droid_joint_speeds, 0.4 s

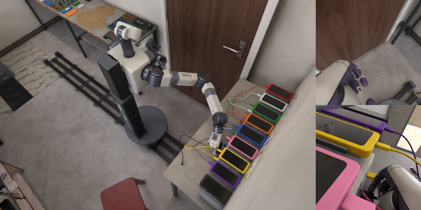R joints 67 29 102 93 -92 -49 64, 60 -786 823, -2 -41 -91, -99 -12 7, 2, tips 15 37 105, 17 64 109, 6 45 63, -10 43 56, -22 41 51. L joints 15 27 -27 126 52 -96 54, 364 65 783, -51 -44 -74, -86 21 46, 14, tips 17 -26 106, 17 -67 108, 7 -43 74, -10 -40 66, -21 -39 60. Torso joints 604. Base. Camera -443 -924 2104, 31 45 -84, 72 -69 -10

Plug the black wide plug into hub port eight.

[-0.01, -0.01, -0.01, -0.02, -0.02, -0.01, 0.04, 1.00, 0.000, 0.000, 0.000, 0.000, 0.000, 0.000, 0.000, 0.000, 0.000, 0.000, 0.000, 0.000, 0.000, 0.000, 0.000, 0.00, 0.00, 0.00, 0.00, 0.00, 0.00, 0.00, 0.85, 0.000, 0.000, 0.000, 0.000, 0.000, 0.000, 0.000, 0.000, 0.000, 0.000, 0.000, 0.000, 0.000, 0.000, 0.000, 0.000, 0.000, 0.000, 0.000]
